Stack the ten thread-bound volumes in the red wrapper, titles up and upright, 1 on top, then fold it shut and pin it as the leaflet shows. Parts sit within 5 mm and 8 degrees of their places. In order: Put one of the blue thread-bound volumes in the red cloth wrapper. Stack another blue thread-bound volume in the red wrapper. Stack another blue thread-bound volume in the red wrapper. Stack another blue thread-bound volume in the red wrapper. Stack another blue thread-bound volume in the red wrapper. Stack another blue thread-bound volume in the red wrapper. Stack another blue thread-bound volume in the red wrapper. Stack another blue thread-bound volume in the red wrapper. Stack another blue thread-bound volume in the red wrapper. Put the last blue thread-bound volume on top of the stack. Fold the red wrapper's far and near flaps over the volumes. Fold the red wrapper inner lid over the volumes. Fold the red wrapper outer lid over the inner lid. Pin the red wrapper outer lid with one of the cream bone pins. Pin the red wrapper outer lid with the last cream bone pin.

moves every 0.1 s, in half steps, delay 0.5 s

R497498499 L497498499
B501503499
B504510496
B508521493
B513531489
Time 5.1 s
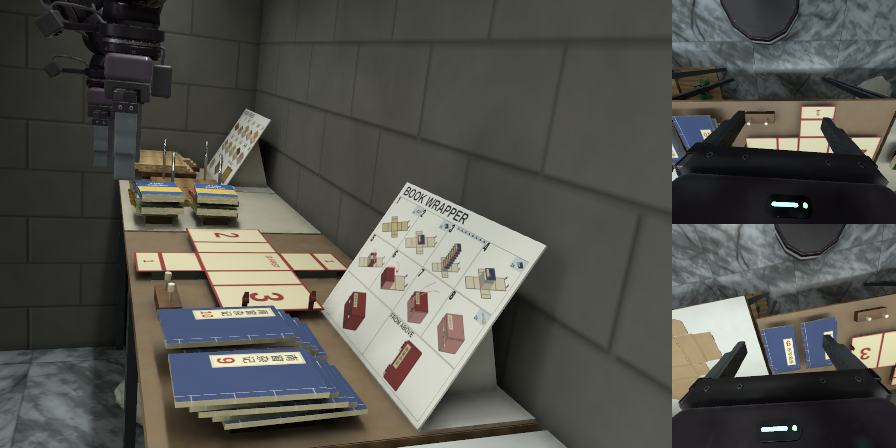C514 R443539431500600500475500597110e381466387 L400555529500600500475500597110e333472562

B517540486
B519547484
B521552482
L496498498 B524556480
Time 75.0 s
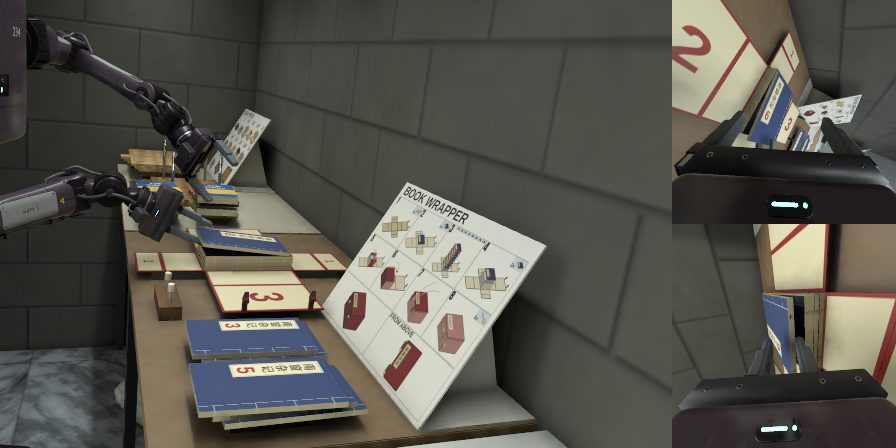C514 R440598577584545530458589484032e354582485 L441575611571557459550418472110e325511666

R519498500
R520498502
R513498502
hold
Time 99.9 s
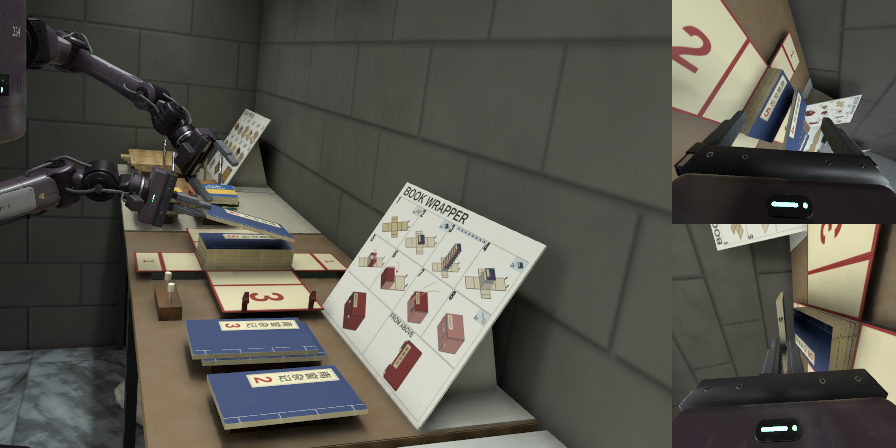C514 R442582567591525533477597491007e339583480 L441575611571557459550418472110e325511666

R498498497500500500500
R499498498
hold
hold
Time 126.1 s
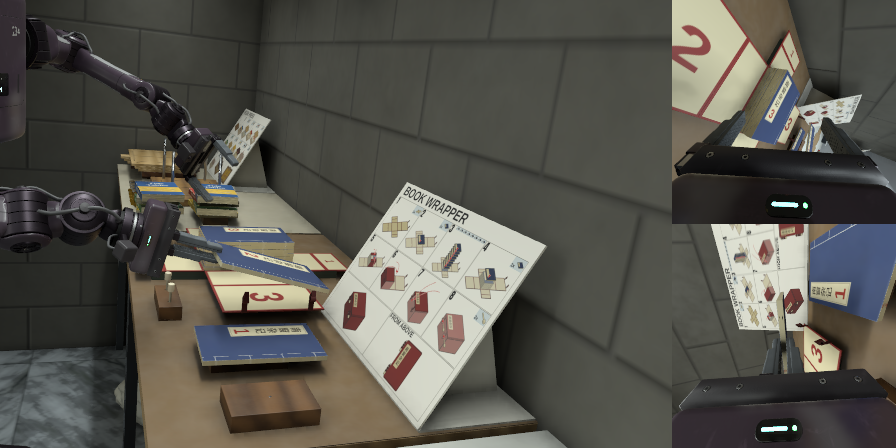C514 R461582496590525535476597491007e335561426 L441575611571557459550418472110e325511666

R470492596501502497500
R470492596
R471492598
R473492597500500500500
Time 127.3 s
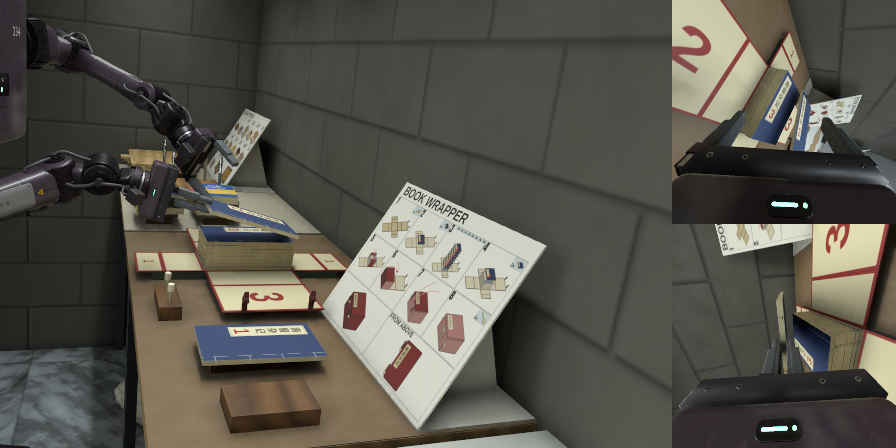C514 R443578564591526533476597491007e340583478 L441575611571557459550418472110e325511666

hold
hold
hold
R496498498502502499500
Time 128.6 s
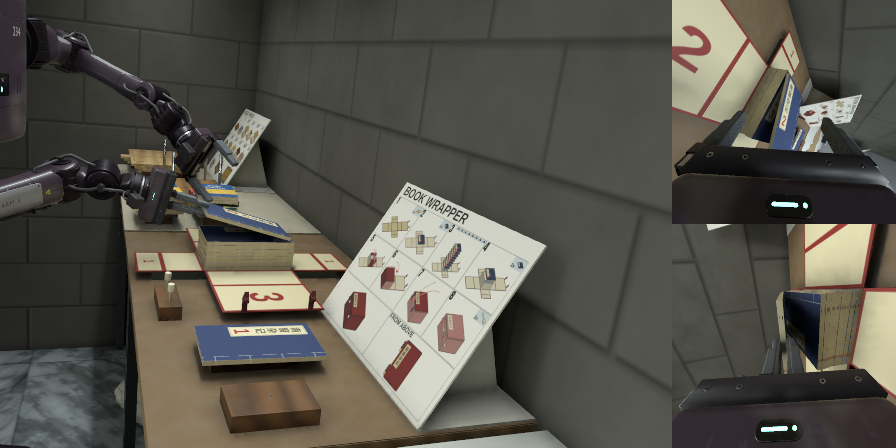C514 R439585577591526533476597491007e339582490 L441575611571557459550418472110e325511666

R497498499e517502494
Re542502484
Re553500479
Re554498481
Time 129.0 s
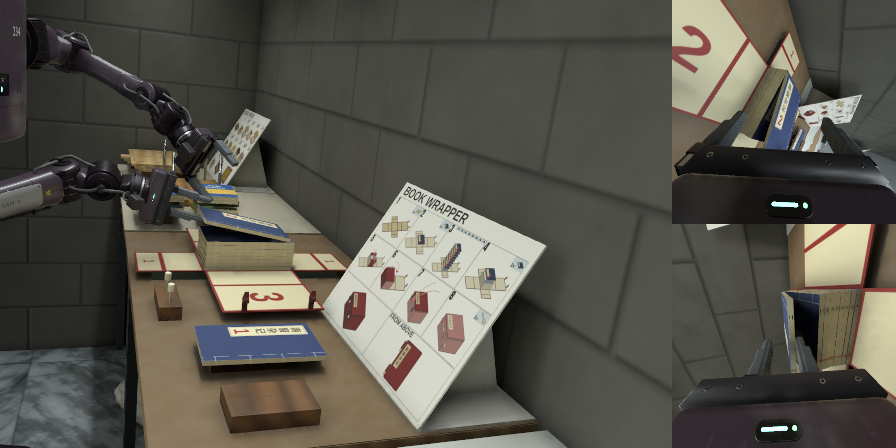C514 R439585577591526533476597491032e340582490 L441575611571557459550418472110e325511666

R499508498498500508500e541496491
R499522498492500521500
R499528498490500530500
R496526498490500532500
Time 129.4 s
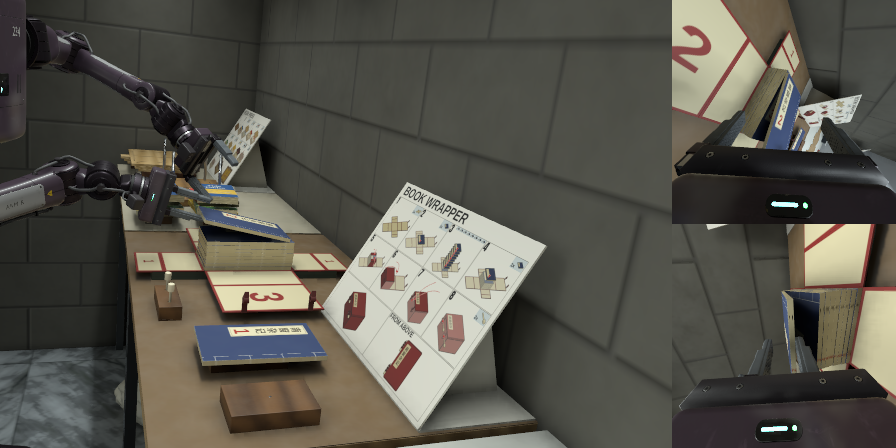C514 R439584577591525533476597491032e344582488 L441575611571557459550418472110e325511666

R492520495491500524500
R484516493
R480510491499500503500
R482502490
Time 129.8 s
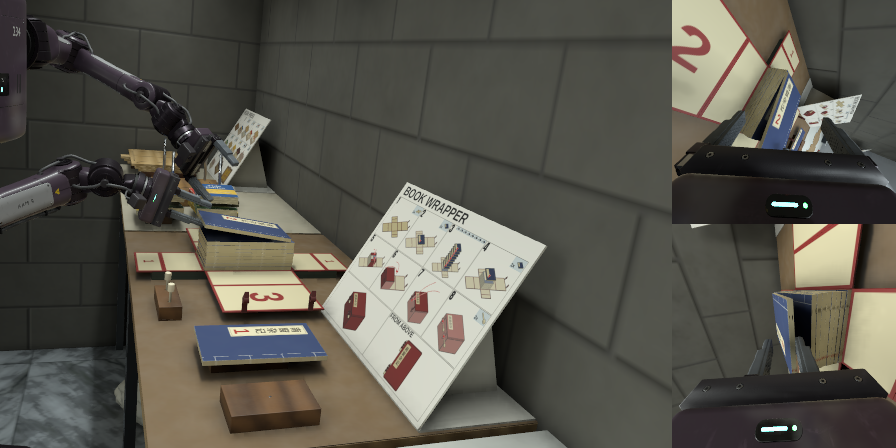C514 R439588577588536531466593487032e352582486 L441575611571557459550418472110e325511666

R495498496
R512498504
R520498506
R515498502
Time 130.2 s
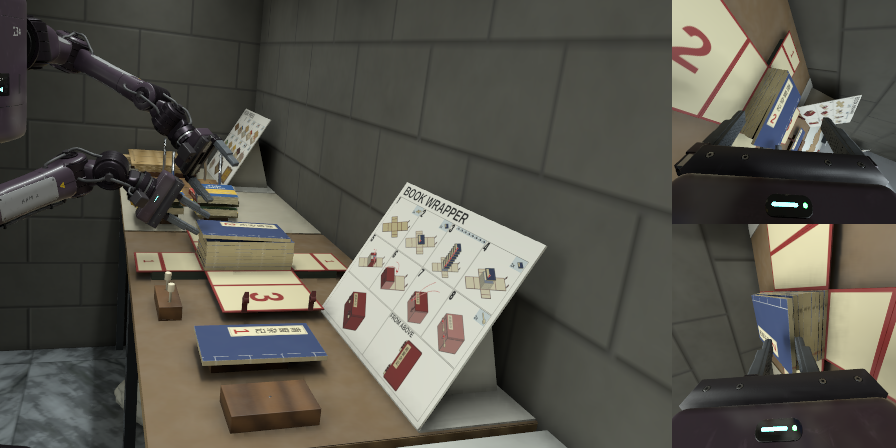C514 R437593576582550529453587483032e351581490 L441575611571557459550418472110e325511666

R507498500
hold
R499498498
hold
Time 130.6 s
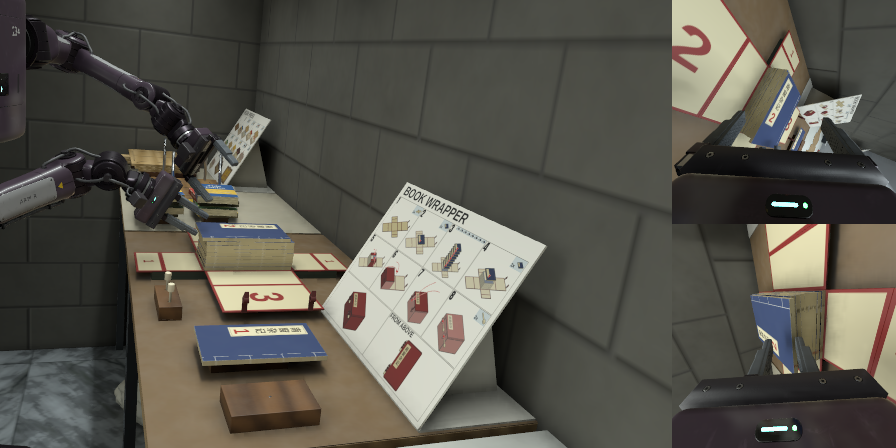C514 R438593576581550529453587483032e351582489 L441575611571557459550418472110e325511666

hold
hold
hold
R500498496
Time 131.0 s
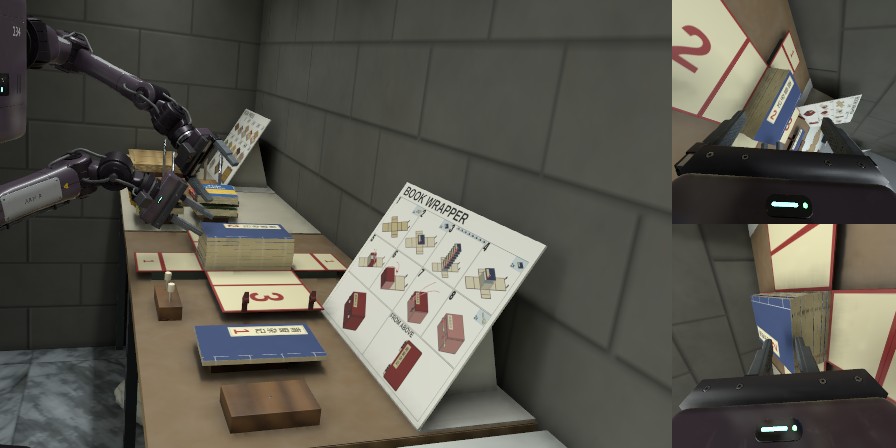C514 R440593577582550529453587483032e352581490 L441575611571557459550418472110e325511666

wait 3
R486498478
R474496455
R474494431
R482496415501500497500
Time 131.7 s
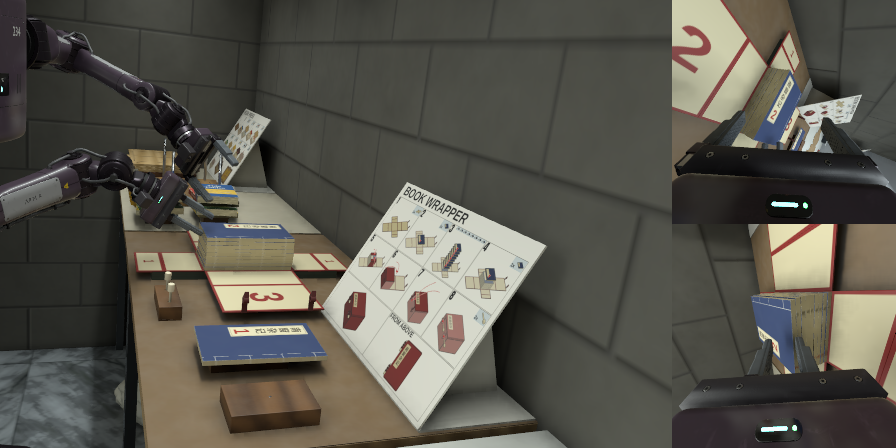C514 R440593577581550529453587483032e352581490 L441575611571557459550418472110e325511666

R498498402
R512500398501502497500
R516500398501502497500
R519500398
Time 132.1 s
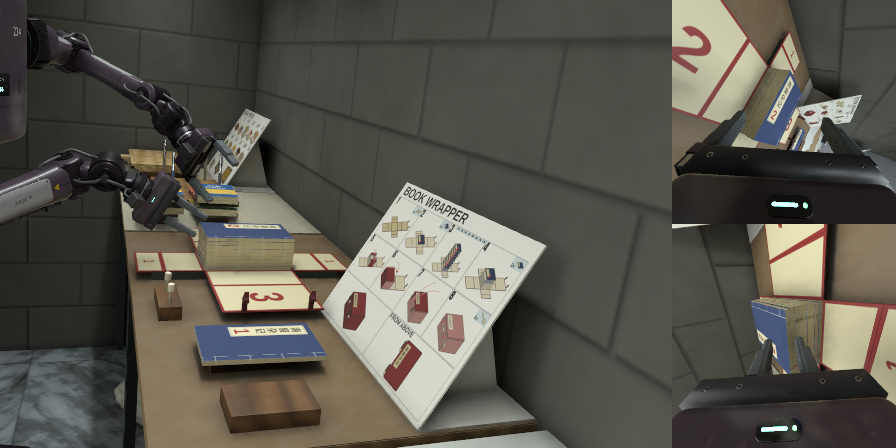C514 R437592570581550530453587483032e350582485 L441575611571557459550418472110e325511666

R518502397502500496500
R515502396
R516500398501502497500
R519500398501502497500
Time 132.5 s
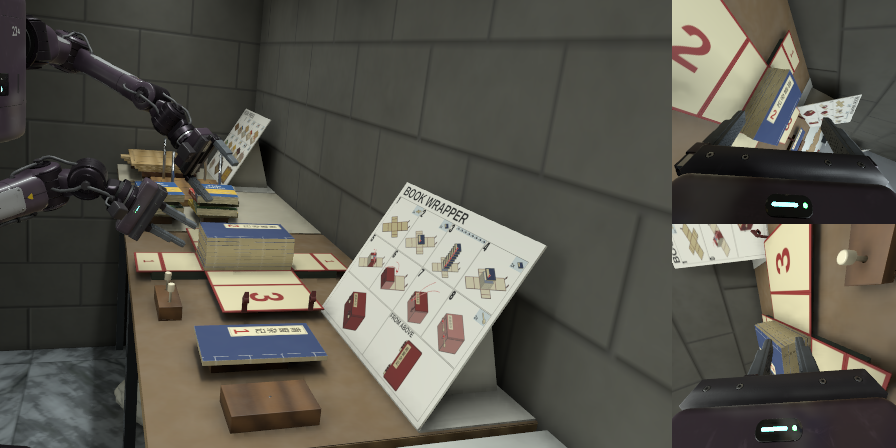C514 R437592549582548529454587484032e345582466 L441575611571557459550418472110e325511666

R518502397502500496500
R518502397502500496500
R518500397501502497500
R518502397501502497500
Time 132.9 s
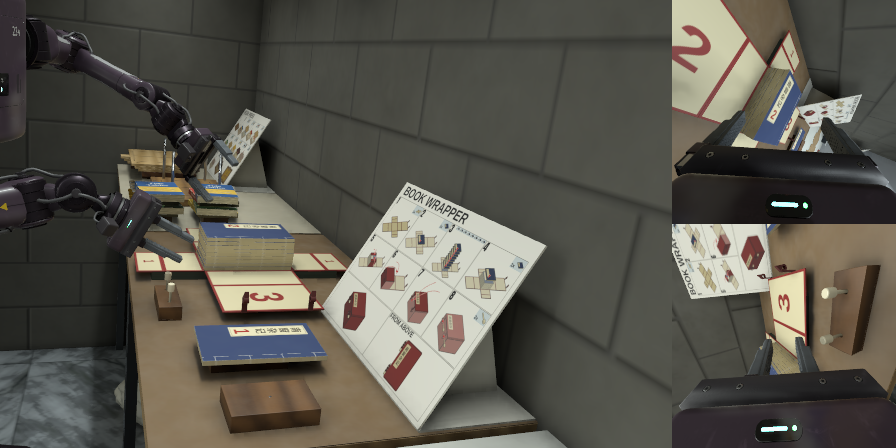C514 R441593526584547529456588485032e340574443 L441575611571557459550418472110e325511666

R516506398
R518508400501502497500
R517516402
R515520411
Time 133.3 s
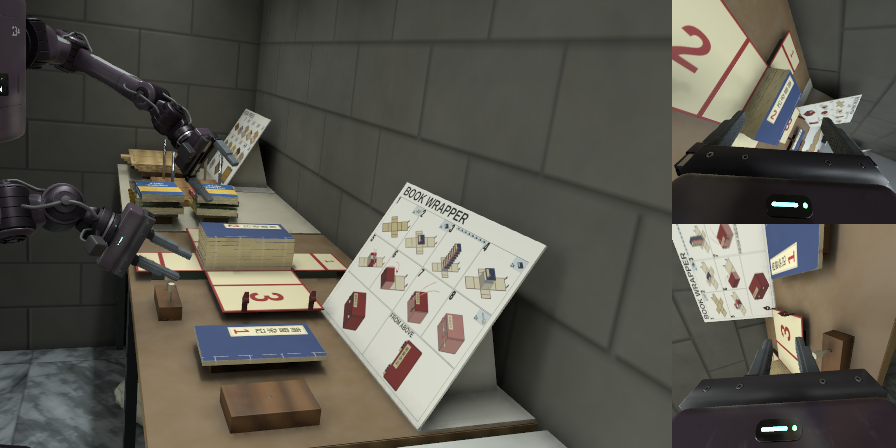C514 R445593503585544529458590486032e338559424 L441575611571557459550418472110e325511666

R512518432
R506516454
R503510475
hold
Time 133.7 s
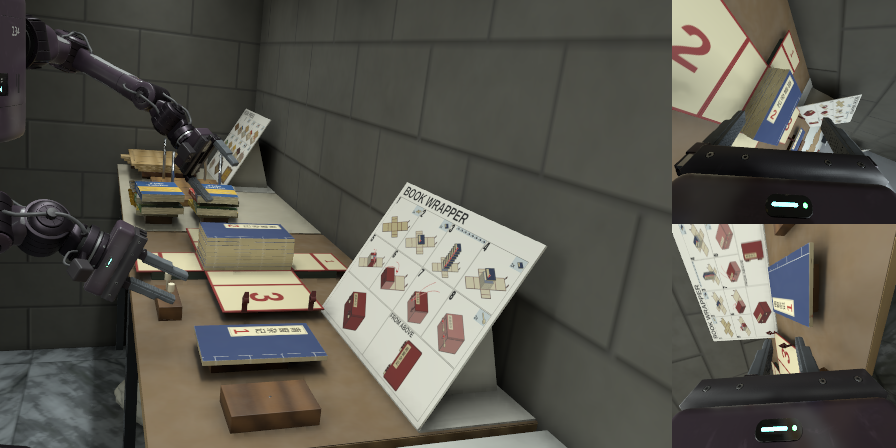C514 R449595480586543528460591487032e338541411 L441575611571557459550418472110e325511666

hold
R497498499
hold
hold
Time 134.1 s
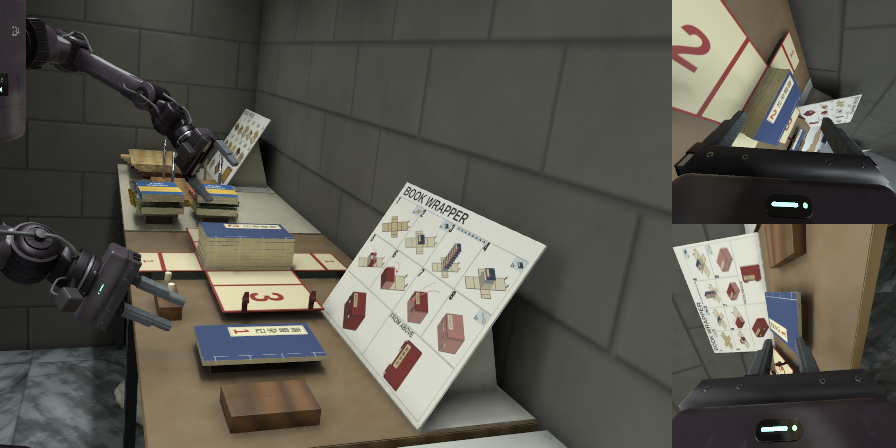C514 R451599467586543528460590487032e339532408 L441575610571557459550418472110e325511666

R509528504
R519556507
R524552511
R526534512
R533516512
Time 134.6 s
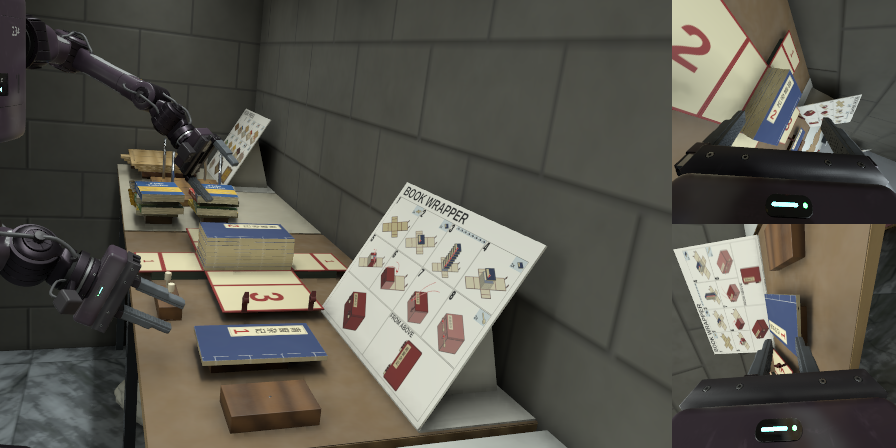C514 R452599466586543528460591487032e339531407 L441575610571557459550418472110e325511666

R535504514
R527500509
R514500503
R503494501
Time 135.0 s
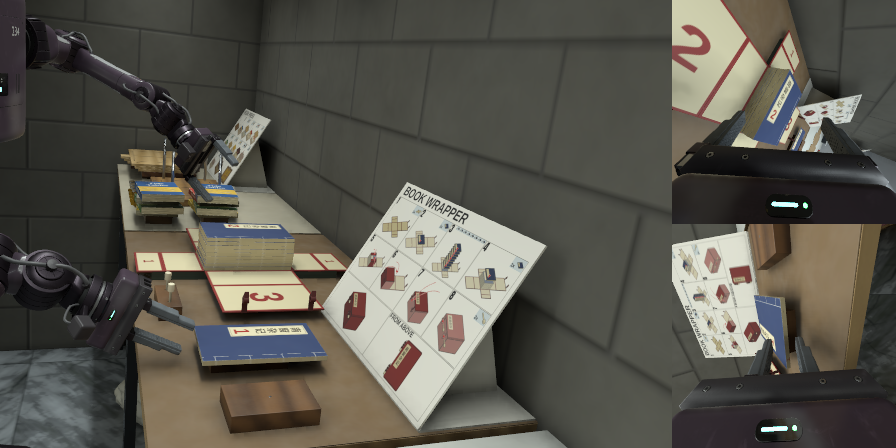C514 R456609468586542528460591487032e338544413 L441575610571557459550418472110e325511666

R499488498501500497500
R497482499502500492500
R497474499505500485490
R497472499508500479500
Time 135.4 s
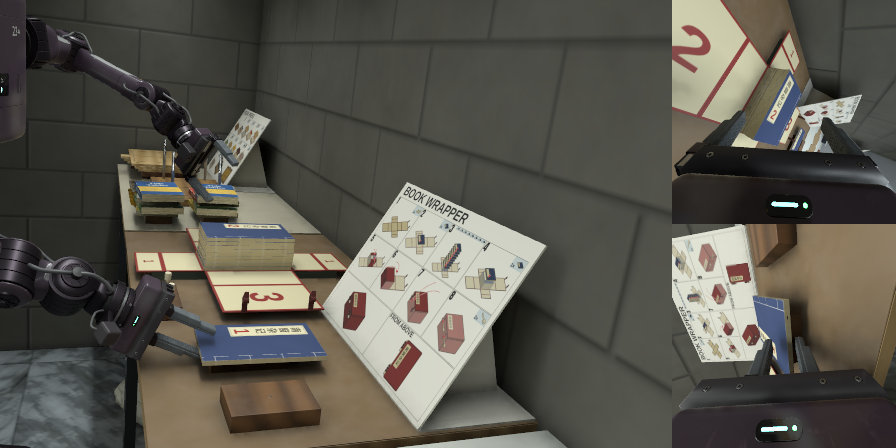C514 R463611470586543528460591487032e342551417 L441575611571557459550418472110e325511666

R496476498508500479500
R496484498505500485500
hold
hold
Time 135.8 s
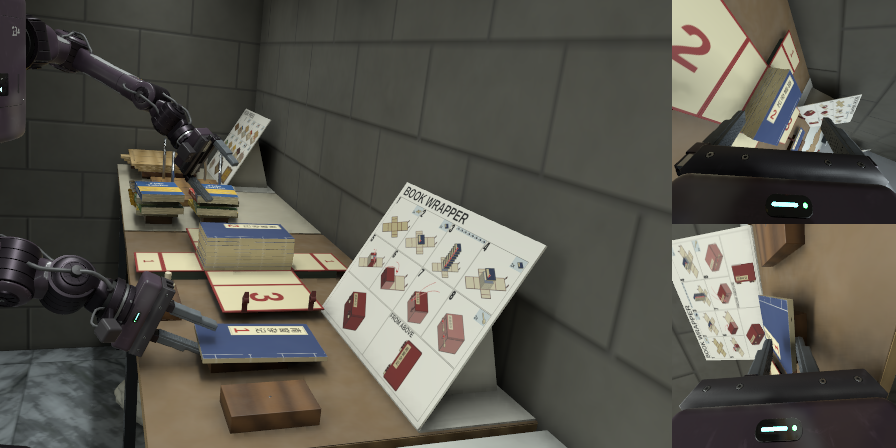C514 R464608471588539528463592488032e342551417 L441575610571557459550418472110e325511666

R500498500500500500478
hold
hold
hold
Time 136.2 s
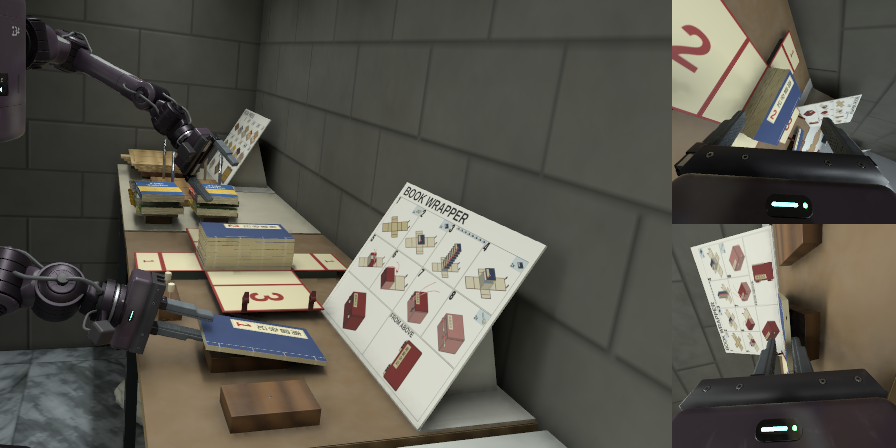C514 R463604470592526530475597492022e339552418 L441575611571557459550418472110e325511666

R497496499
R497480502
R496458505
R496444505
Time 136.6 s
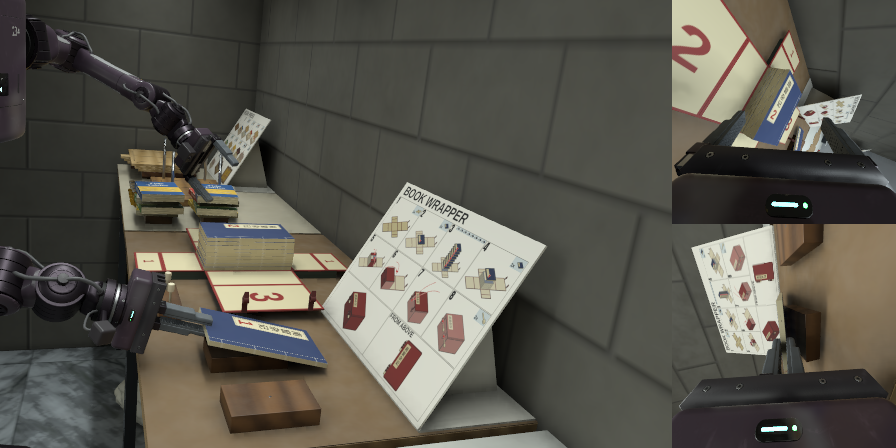C514 R463604470592526530475597492007e339552418 L441575611571557459550418472110e325511666

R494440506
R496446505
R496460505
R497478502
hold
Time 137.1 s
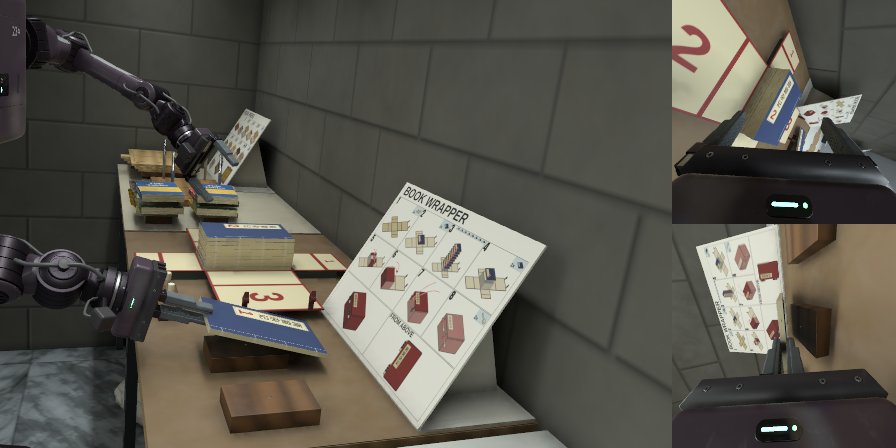C514 R463598471592526530475596492008e339550416 L441575610571557459550418472110e325511666

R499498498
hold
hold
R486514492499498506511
